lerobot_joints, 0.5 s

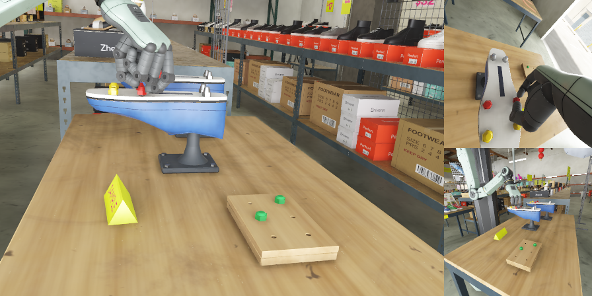R joints -79 -2 123 -21 -100 41, 209 389 166, -12 -7 -99, 85 51 -14, 5, tips 23 39 128, 24 72 131, 8 54 76, -14 52 68. Torso joints 721. Base. Camera 932 64 297, -77 56 -29, 57 82 6
{"j1.pos": -79.1, "j2.pos": -2.4, "j3.pos": 123.4, "j4.pos": -21.4, "j5.pos": -100.2, "j6.pos": 40.5, "grip.pos": 5, "thumb_x.pos": 23.0, "thumb_y.pos": 38.8, "thumb_z.pos": 128.5, "index_x.pos": 24.1, "index_y.pos": 72.3, "index_z.pos": 131.5, "middle_x.pos": 7.8, "middle_y.pos": 54.0, "middle_z.pos": 76.0, "ring_x.pos": -13.6, "ring_y.pos": 51.7, "ring_z.pos": 67.9, "t1.pos": 721.1, "forward.pos": 0.0, "left.pos": 0.0, "turn_left.pos": 0.0}

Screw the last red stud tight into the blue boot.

{"j1.pos": -67.3, "j2.pos": -3.7, "j3.pos": 124.6, "j4.pos": 2.8, "j5.pos": -92.2, "j6.pos": -4.6, "grip.pos": 8, "thumb_x.pos": 21.9, "thumb_y.pos": 36.6, "thumb_z.pos": 128.5, "index_x.pos": 23.3, "index_y.pos": 76.3, "index_z.pos": 130.5, "middle_x.pos": 7.8, "middle_y.pos": 52.9, "middle_z.pos": 88.1, "ring_x.pos": -13.5, "ring_y.pos": 48.8, "ring_z.pos": 79.1, "t1.pos": 721.1, "forward.pos": 0.0, "left.pos": 0.0, "turn_left.pos": 0.0}
